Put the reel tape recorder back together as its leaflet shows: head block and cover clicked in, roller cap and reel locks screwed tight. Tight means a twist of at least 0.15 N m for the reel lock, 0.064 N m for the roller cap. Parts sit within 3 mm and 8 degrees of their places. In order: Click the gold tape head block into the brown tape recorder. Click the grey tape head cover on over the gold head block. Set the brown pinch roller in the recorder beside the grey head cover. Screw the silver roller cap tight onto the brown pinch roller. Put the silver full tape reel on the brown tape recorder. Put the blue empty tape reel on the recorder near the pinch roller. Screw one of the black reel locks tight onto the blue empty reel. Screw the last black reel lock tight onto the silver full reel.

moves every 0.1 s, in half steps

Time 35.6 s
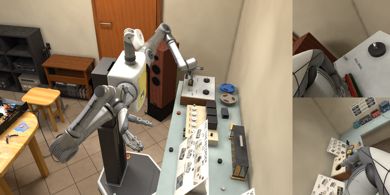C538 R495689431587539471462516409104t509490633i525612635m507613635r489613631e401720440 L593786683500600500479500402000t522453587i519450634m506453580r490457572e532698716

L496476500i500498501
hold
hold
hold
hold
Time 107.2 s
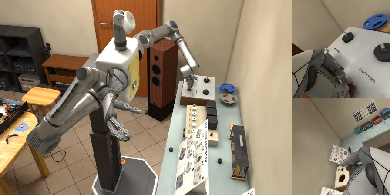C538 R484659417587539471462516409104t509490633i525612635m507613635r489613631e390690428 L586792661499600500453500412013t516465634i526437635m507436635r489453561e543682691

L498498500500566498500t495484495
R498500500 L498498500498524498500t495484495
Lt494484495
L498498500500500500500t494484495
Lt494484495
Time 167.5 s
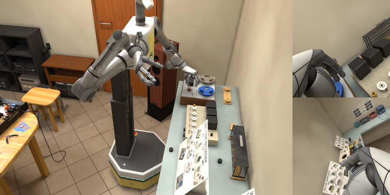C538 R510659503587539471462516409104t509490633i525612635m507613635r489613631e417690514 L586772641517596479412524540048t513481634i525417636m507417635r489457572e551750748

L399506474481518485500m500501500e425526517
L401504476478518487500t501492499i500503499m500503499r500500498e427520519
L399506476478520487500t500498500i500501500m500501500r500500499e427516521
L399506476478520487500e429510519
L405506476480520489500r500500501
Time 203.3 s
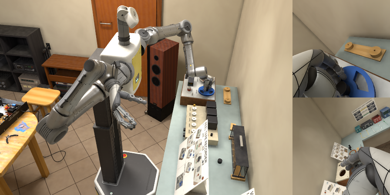C538 R489660433587539471463516409104t509490633i525612635m507613635r489613631e394690443 L619791652500600499434500425034t515474634i526424635m507424636r489456572e566680687

hold
L498498502
Lt501497500i500504500m500504500
Lt501495500i500505500m500506500
Li500505500m500506500
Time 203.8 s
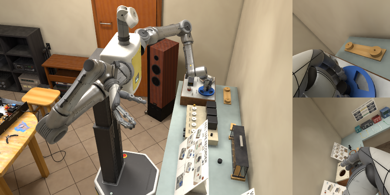C538 R488659433587539471463516409104t509490633i525612635m507613635r489613631e394690443 L619791652500600500434500425028t515471634i526427636m507428636r489456572e566680687

Lt501496500i500506500m500506500
Lt500501500i500505500m500501500
L498498502i500506500
Lt500499500i499501500m500503499
Lt501491498i499504498m499506498r500500499
Lt501487497i499505498m499508497r500500497
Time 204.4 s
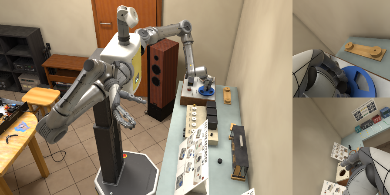C538 R488659433587539471463516409104t509490633i525612635m507613635r489613631e394690443 L619791652500600500434500425022t515470634i526433636m507431636r489456571e566680687

Lt501486496i499507498
L498498500500524500500t501486496m500507497r500500497
L498498500500566500500t501486496m500507497r500500497e472486537
L498498502498596500500t501487497r500500497
L498496502498606498500t501485496i498508498m500508497r500499497e455480552
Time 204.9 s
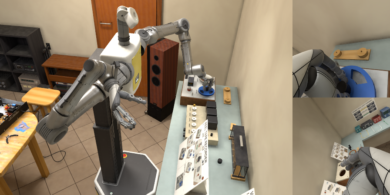C538 R488660433587539471463516409104t509490633i525612635m507613635r489613631e394690443 L619791652499600500410500457019t515468634i526434635m506432635r489456566e561678693

L500496500498610498500t501482495i498508497m500509497r500499497
L500496500498610500500t501480494i498509497m500510496r500499497
L500496498498610500500t501480494r500499497
L498498498498608500500t501480493r500499497
L498498502498608500500t501479494r500499498
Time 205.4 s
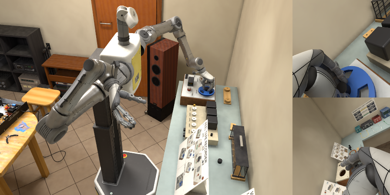C538 R488659434587539471463516409104t509490633i525612635m507613635r489613631e394690443 L619791652500600501414500552019t515469634i525436635m507434635r489454561e550681704

L498498506498610500500t501479494i499507498m500508497r500499499
L498498504498608500500t501479494
L500498502498608500500t500480494i499509497m500509496
L500498500498608500500t500481494m500510496
L500498500500610500500t500481494
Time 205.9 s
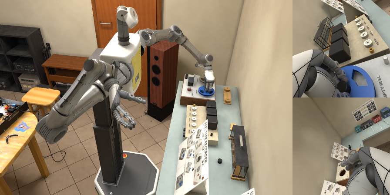C538 R488659433587539471463516409104t509490633i525612635m507613635r489613631e394690443 L618791652500600500497500600018t516468634i526434635m507432635r489454560e552696699

L500498500500608500500t500481494
L500498500500608500500t500481494
L500498500502608500500t500481494
L500498500502608500500t500481494
L500498500502608502500t500481494
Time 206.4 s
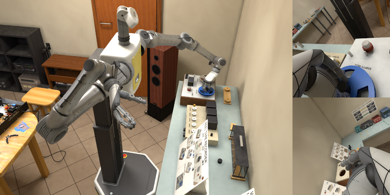C538 R488659433587539471463516409104t509490633i525612635m507613635r489613631e394690443 L618791652501600499582500557018t516468634i527434635m507432635r489454560e569701677

L500498500504608500500t500481494
L500498500504608500500t500481494
L500498500502608500500t499481494e528460455
L500498500502610500500t499481494
L500498500500610500500t499481494
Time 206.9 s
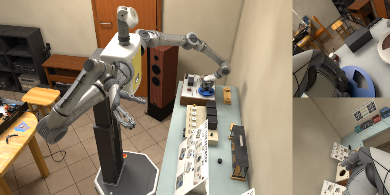C538 R488659433587539471463516409104t509490633i525612635m507613635r489613631e394690443 L619791652500600500593500463018t516468634i527434635m507432635r489454560e577693664

L500498500500608500500t499481494
L498498500500608500500t499481494
L498498500502608500500t499481494
L498498500500608500500t499481494
L498498500500608500500t499481494
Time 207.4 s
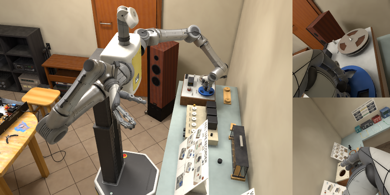C538 R488659433587539471463516409104t509490633i525612635m507613635r489613631e394690443 L619791652500600500519500402018t516468634i527434635m507432635r489454560e578680665

L498498500500608500500t499481494
Re500498498 L498498500500606500500t499481494e491452522
L498498500498606500500t499481494
L498498502498606500500t499481494
L498500500498606500500t499481494e469476557
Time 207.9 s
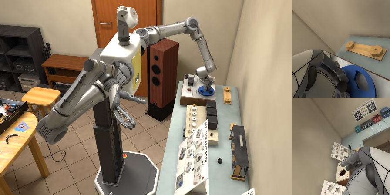C538 R488659433587539471463516409104t509490633i525612635m507613635r489613631e394690443 L619791652499600500428499430018t516468634i527434635m507432635r489454560e575668673

L498498500500582498500t499481494
L498498502498542498500t499481494
L498498502t499481494
Lt499482494
Lt498482494
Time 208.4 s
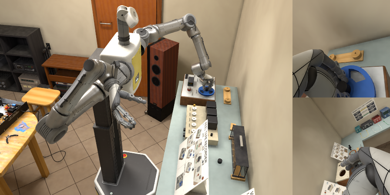C538 R488659433587539471463516409104t509490633i525612635m507613635r489613631e394690443 L619791652500600500408500462018t516468634i526434635m507432636r489454560e571666680

Lt498481494
Lt498481494
L498498504t498481494
Lt498482494
Lt498481494
Lt498481494
Lt498481494
Lt498486496i498506498m500508497
Lt499495499i499502499m500503499
Lt500501500i501500500m500499500
Li501500500
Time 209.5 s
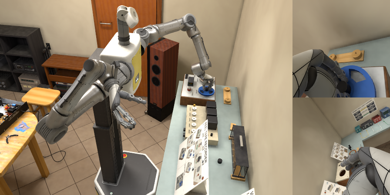C538 R488659433587539471463516409104t509490633i525612635m507613635r489613631e394690443 L619791652500600500408500461020t515469634i526433635m507432636r489454560e571666680

Li500499500m500499500
Lt500500499m500499500
L498498502500494500500t500502500i499497500m500497500
L500498502500456500500t499506500i499491500m500493500r500501503
L500498502500416500500t499506500i499491499r500501506
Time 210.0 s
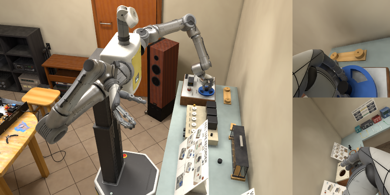C538 R488659433587539471463516409104t509490633i525612635m507613635r489613631e394690443 L619791653500600500410500457026t515471634i526430636m507429636r489454560e572667679

L498500500502396500500t499503500i500495500m500497500r500501506
L498500498502392500500t500499500r500501506
L498500498500392502500t500499500i500501500r500502505
L498498500500392502500t500499500
L496498500500392500500
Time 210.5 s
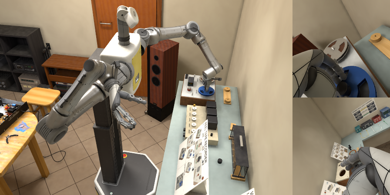C538 R488660433587539471463516409104t509490633i525612635m507613635r489613631e394690443 L619791653500600500492500400034t514475634i526424635m507424636r489457570e577678669

L496500500500392500500r500500501
L498500502500392500500
L498500502500392500500
L498500500500394500500
L498498502498394500500
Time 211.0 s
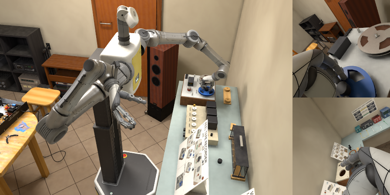C538 R488659433587539471463516409104t509490633i525612635m507613635r489613631e394690443 L619791652500600501580500440034t514474634i526424635m507424636r489457571e577692664

L498498502498394500500
L498500504500394500500
L498500504500394500500
L498500502500394498500
L498500504498394498500
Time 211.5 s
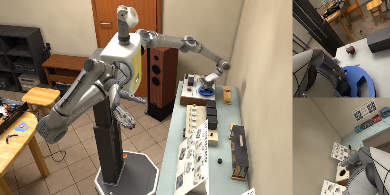C538 R488659433587539471463516409104t509490633i525612635m507613635r489613631e394690443 L619791652499600501594500533034t514474634i526424635m507424636r489457571e572702670

L498500504498392498500e456500582
L496498504498394498500
L496498502500392498500
L498498500498392498500
L498498500498392498500
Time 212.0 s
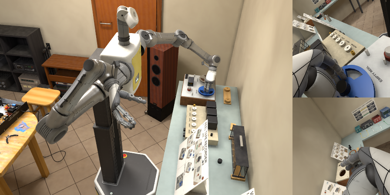C538 R488659433587539471463516409104t509490633i525612635m507613635r489613631e394690443 L619791653499600501524499597034t514474634i526424635m507424636r489457571e557700692

L496498500498392498500
L496498500500392496500
L496498500500394496500m500500499
L496498498500396496500
L496498496500410496500
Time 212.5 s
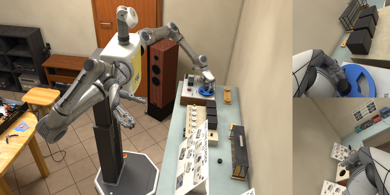C538 R488659434587539471463516409104t509490633i525612635m507613635r489613631e394690443 L619792653498600500433499574034t514474634i526424635m507424635r489457571e545690707

L496496492500426498500
L498494494498434498500e556424461
L500494498500424498500e554440456
L496496502502408498500e542474464
L494498506504396500500e536502466
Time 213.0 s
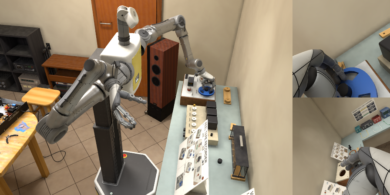C538 R488659433587539471463516409104t509490633i525612635m507613635r489613631e394690443 L620791652500600498400501509035t514476634i526424635m507424635r489457571e556674698

L490502504504394502500m500500501e532524465
L492500500504394502500
L492500498504394502500
L492500498506424502500
L494498496
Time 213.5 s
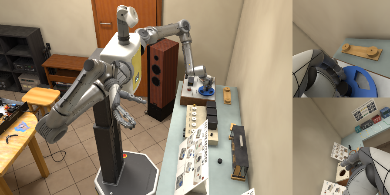C538 R488659433587539471463516409104t509490633i525612635m507613635r489613631e394690443 L619791653500600498429499430034t514475634i526424635m507424636r489457571e565680689

L496498498502494500500
L496498500
Lm500501499
Lt501496500i500503500m500505499
L500498496502500500500t501495500i500504500m500505500
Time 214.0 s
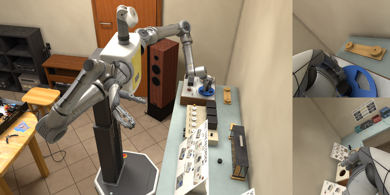C538 R488659433587539471463516409104t509490633i525612635m507613635r489613631e394690443 L618791653500600500434500425032t515474634i526425635m507426635r489457571e565681688

Lm500504500
Lt501496500i500504500m500504500
Lt500501500i500504500m500505500
Li500504500
Li500504500m500499500
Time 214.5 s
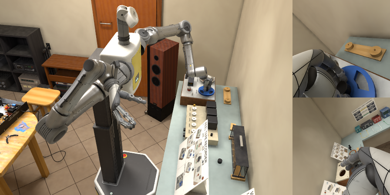C538 R488659433587539471463516409104t509490633i525612635m507613635r489613631e394690443 L619791652500600500434500425024t515471634i526431635m507432636r489457571e566681687

Li500504500
Lt500496499i500501500m500503499
Lt502482495i498507497m500510496r500500498
L496500500500518500500t502476493i498510496m500512495r500500497e496490508
L498498500500542500500t502479494r500500497
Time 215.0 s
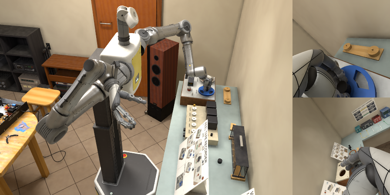C538 R488659433587539471463516409104t509490633i525612635m507613635r489613631e394690443 L619791652500600501430500428019t515468633i525433635m507433634r489457569e565680688

L498498500498556500500t502476492i498512496m499512495r500500497
L498498500498560500500t502473490i498515495m499514494r500500497
L498498500498562500500t503469488i498517494m499515494r500500497e477488529
L498498500498560500500t503465485i497520492m500516492r500499497
L498498500500544500500t504463483i497520492m500517492r500499497
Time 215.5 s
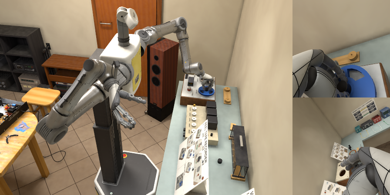C538 R488659434587539471463516409104t509490633i525612635m507613635r489613631e395690442 L618791652500600501404500473017t516467633i526433635m505434634r489456565e559677696

Lt503464483m501518491r500499497
L500498498498506500500t503464484r500499497
L500498498t503465484
Lt502468487i495518493m499516492r500499499
Lt501485495i497508497m499508497
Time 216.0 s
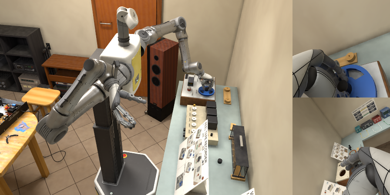C538 R488659434587539471463516409104t509490633i525612635m507613635r489613631e395690442 L618791652500600501402500481017t516467633i527433635m506434635r489454561e558677697

Lt500500499i501500500m500499500r500501501
Lt500501500i501500500r500501501
Li501499500
Lt500499500m501499500
Lt500501500i500498500m501498500
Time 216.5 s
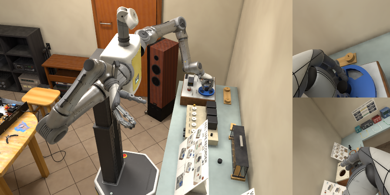C538 R488659434587539471463516409104t509490633i525612635m507613635r489613631e395690442 L618791652500600500402500482021t515469634i528431635m506432635r489455562e558677697

Lt499505500i500495500m501493500r500500502
Lt499507500i499494500m501491500r500501505
Lt499505500i498495500m500492500r500501506
Lt500501500m500497500r500501506
Lt500501500i499498500r500500504
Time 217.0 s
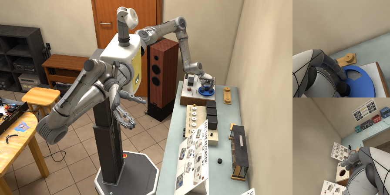C538 R488659433587539471463516409104t509490633i525612635m507613635r489613631e395690442 L619791652500600500402500482035t514475634i526424635m507423635r489457569e558677697

L498490502t499504500i499495500m500497500r500500503
L498480502
L494468494500502498500
L487458481500508498500
L476458461502514496500
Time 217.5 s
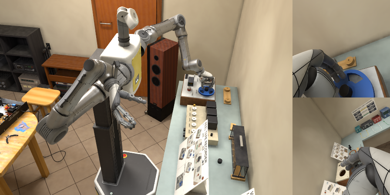C538 R488659433587539471463516409104t509490633i525612635m507613635r489613631e395690442 L617784649501600500401501486043t514479634i525420635m507420635r489456571e556673699

L467464444502522496500e502484496
L457476428502528494500e511494488
L452486418502532492500e515508485
L448492411502534492500e519516481
L448492411500534492500e519520481
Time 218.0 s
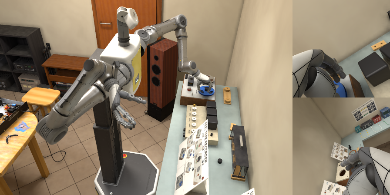C538 R488659433587539471463516409104t509490633i525612635m507613635r489613631e395690442 L606779628508600502401508513043t514479634i525420635m507420635r489456571e559673696

L446492413500534492500e521520477
L446492413498534492500e523522473
L448492413498534492500e526526467
L448492413498534492500e526528465
L448492413498534492500e528524461
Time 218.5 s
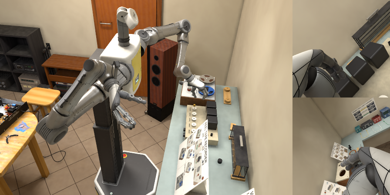C538 R488659433587539471463516409104t509490633i525612635m507613635r489613631e395690442 L593777605516599498411516543043t514479634i525420635m507420635r489456571e565679689

L448492415496534492500e528522459
L448492413496534492500e528524457
L448492415496534492500e526528453
L448492415496534492500e526526451
L448492415494534492500e527524445
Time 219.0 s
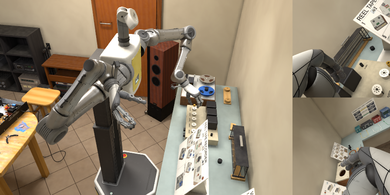C538 R488659433587539471463516409104t509490633i525612635m507613635r489613631e395690442 L580775581523597490430523567043t514479634i525420635m507420635r489456571e573686676

L452492422494530494500e525520447
L459494432494526496500e518520453
L468494450496522496500e512514465
L479496469496514498500e509504476
L489496485498508498500e505502488
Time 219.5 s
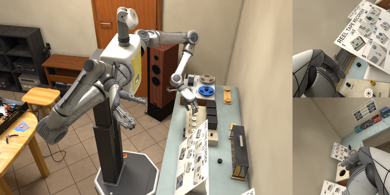C538 R488659433587539471463516409104t509490633i525612635m507613635r489613631e395690442 L572774567524596483444528578043t514479634i525420635m507420635r489456571e578690665

Le500504496
hold
hold
hold
B505501500
B516505500
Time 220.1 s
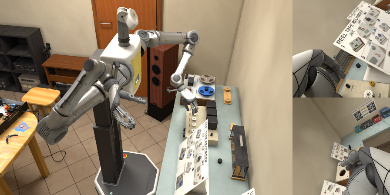C538 R488659433587539471463516409104t509490633i525612635m507613635r489613631e395690442 L571774566524595482446528579043t514479634i525420635m507420635r489456571e578690665

B531509500
B542513499
B548515499
B549515500
B544513500
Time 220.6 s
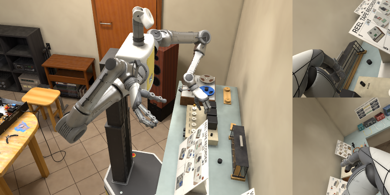C538 R512659435587539471463516409104t509490633i525612635m507613635r489613631e418689444 L595774568524595482446528579043t514479634i525420635m507420635r489456571e601690666

L490496500 B533510500
B519506500
hold
hold
hold
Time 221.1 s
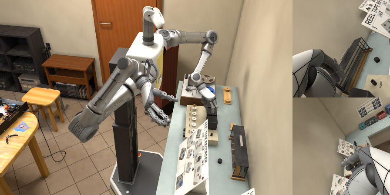C538 R520659436587539471463516409104t509490633i525612635m507613635r489613631e427691445 L603774568524595482446528579043t514479634i525420635m507420635r489456571e610690667

hold
hold
hold
hold
hold
